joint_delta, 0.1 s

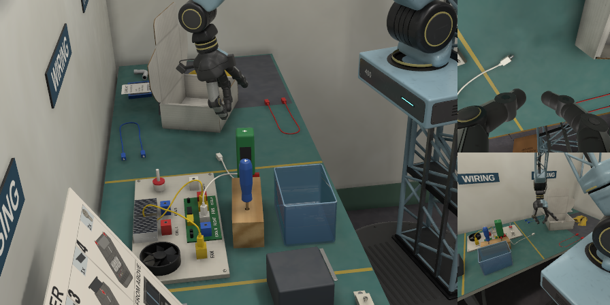R joints -8 34 -31 115 23 50 85, 569 -146 131, -19 9 -98, -54 -84 3, 21, tips 0 -23 175, 30 124 157, 0 21 178, -30 124 157. Torso joints 508. Base. Camera 1009 1406 893, -24 -84 -49, -95 30 -5

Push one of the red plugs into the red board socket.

R531487476543532461519501t500500500i500499501m500500500r500499501 B500500500
